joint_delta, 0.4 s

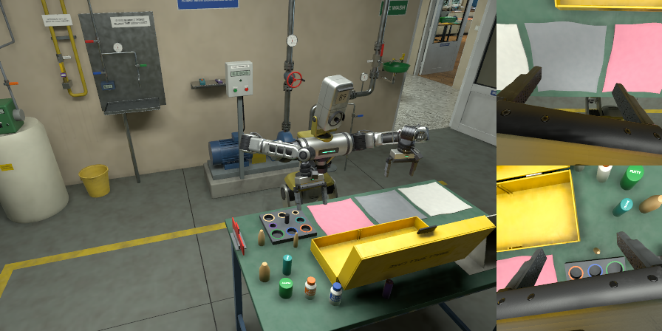R joints 141 54 -124 103 -78 75 38, 492 -276 250, 42 0 -91, 8 -100 4, 110. L joints 115 51 -85 104 -67 110 46, 391 221 252, 0 0 -100, -21 -98 0, 110. Torso joints 365. Base. Camera 1452 -807 1037, -84 23 -49, 27 96 -2

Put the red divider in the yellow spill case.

R514646506565446550454500 L501500501499501502500500 T499 B500500500
